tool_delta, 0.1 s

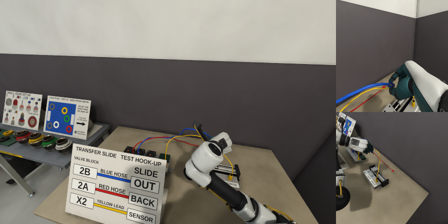R 214 395 449, 1 68 74, 92 -29 26, 1, tips 5 35 124, 16 57 126, 7 45 63, -10 43 56, -22 42 51. Base. Head -31 28. Camera 654, 0 49 87, 100 -1 0

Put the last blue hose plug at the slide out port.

R453479521509501510499t510530487i506472486m500500500r500500500l501499500 B500500500
